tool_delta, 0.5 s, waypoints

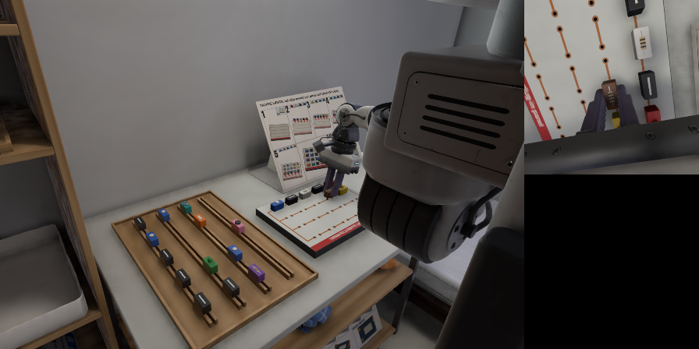R 211 470 836, -16 98 -12, -61 0 79, 17. Base. Camera 522, 1 45 89, 100 -2 0

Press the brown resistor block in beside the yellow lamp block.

R497500513500500500483 B500500500
